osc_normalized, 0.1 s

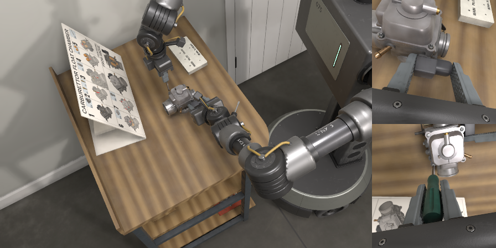R 615 -149 966, 0 0 -100, -29 96 0, 20. L 523 -86 834, 19 -79 -58, -97 -24 0, 50. Base. Camera 624 654 1989, -3 -50 -86, -96 26 -12

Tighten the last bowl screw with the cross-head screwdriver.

[-0.006, 0.007, -0.001, -0.003, -0.001, 0.343, 0.81, 0.000, 0.000, 0.000, 0.000, 0.000, 0.000, 0.26, 0.000, 0.000, 0.000]
